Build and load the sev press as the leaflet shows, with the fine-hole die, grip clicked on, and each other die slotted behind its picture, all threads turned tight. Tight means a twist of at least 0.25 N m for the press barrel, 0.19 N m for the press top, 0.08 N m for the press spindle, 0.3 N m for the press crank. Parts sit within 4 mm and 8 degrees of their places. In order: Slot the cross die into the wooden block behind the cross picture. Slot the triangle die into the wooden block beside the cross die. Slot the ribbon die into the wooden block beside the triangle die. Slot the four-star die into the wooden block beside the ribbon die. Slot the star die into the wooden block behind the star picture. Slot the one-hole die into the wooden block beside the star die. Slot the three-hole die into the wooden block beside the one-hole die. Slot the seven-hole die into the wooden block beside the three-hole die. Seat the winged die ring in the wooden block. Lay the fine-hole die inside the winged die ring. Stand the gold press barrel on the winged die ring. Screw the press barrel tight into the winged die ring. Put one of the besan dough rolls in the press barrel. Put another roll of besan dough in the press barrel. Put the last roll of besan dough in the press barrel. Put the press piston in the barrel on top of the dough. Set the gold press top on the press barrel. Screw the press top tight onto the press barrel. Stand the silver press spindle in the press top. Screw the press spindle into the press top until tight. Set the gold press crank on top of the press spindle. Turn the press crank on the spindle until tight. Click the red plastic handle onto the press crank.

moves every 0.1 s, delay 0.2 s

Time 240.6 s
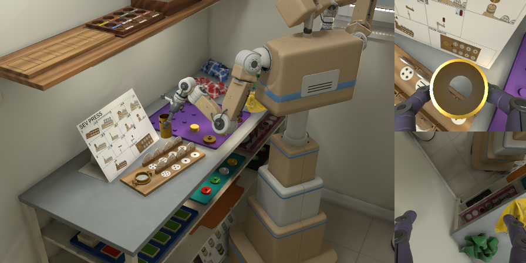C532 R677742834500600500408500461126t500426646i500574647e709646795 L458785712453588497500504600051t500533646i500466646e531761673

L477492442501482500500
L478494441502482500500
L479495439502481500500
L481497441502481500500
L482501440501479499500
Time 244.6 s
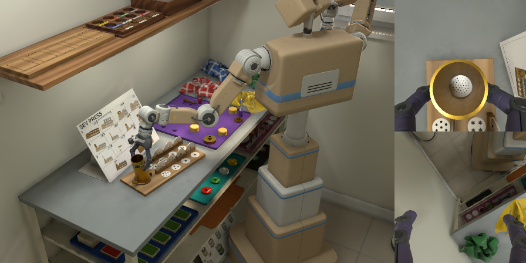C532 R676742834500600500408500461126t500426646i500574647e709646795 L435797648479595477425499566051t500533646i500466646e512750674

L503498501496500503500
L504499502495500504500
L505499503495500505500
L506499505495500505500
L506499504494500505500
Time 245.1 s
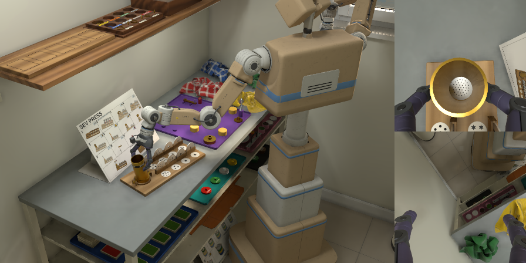C532 R676742834500600500408500461126t500426646i500574647e709646795 L436798649473591470425499566051t500533646i500466646e516753674

L505499504495500504500
L504499503497500503500
L503500502
L502499500
L502499499500500500500
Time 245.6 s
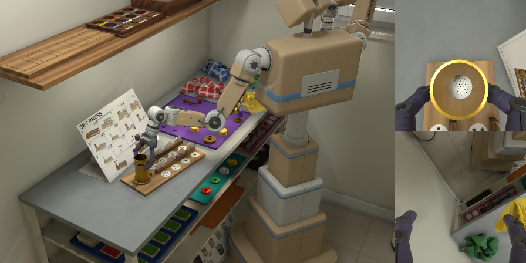C532 R676742834500600500408500461126t500426646i500574647e709646795 L437799650468587464425500566051t500533646i500466646e521755672

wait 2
L502500499t500486497i500521495
Lt500499500i500500501
Lt500502500i500498500
Lt500504500i500496500
Lt500506500i500493500
Lt500506500i500494500
Lt500504500i500497500
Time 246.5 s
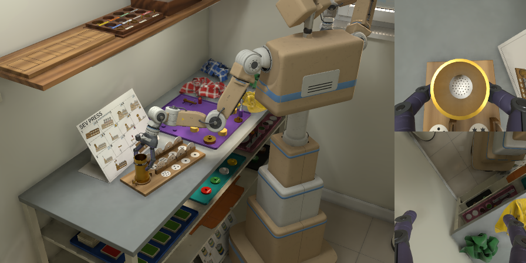C532 R677742834500600500408500461126t500426646i500574647e709646795 L437799650468587464425500566060t500539646i500462647e521756672

Lt500501500
L501496499502500498500
L500493499506500495500
L499490498510500491500
L499488497514499488500
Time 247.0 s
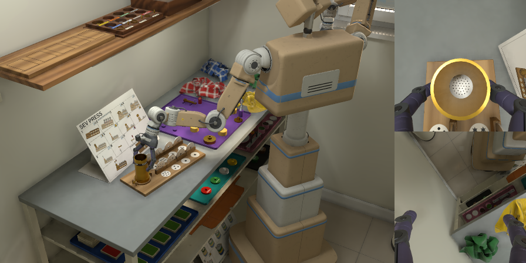C532 R677742834500600500408500461126t500426646i500574647e709646795 L438799650470589466425500566067t500542646i500459647e519755673

L499486497516499486500
L500486497517500486500
L500487497515500487500
L500489498512500490500
L501491499508493494500
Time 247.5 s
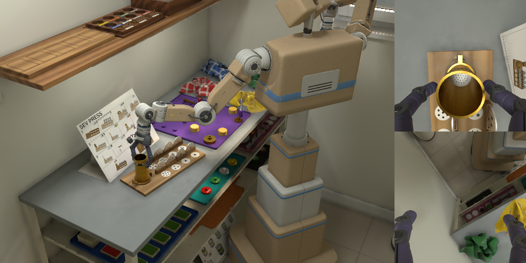C532 R676742834500600500408500461126t500426646i500574647e709646795 L437793650492599491424500565067t500542646i500459647e503742673

L502495499503480498500
L502497500500468500500
L501498500500460500500e496495502
L501498499500460500500
L501499499500466500500
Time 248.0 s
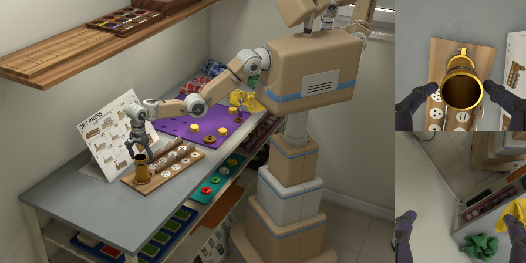C532 R677742834500600500408500461126t500426646i500574647e709646795 L437791650500600500407500536067t500542646i500459647e498736673

L501499499500476500500
L502498500
L502498500500498500500
hold
hold
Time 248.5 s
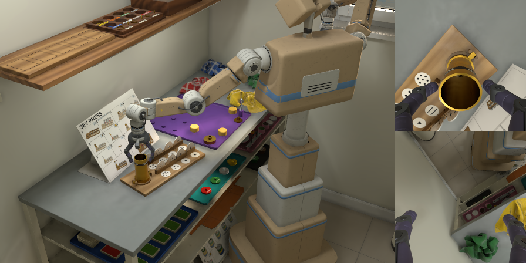C532 R676742834500600500408500461126t500426646i500574647e709646795 L437791650500600500400500493067t500542646i500459647e497734674

Lt500495500i500505500
hold
Lt500495500i500505500
Lt500495500i500505500
Lt500495500i500505500
Lt500501500i500505500
L502498499t500492499i500512498
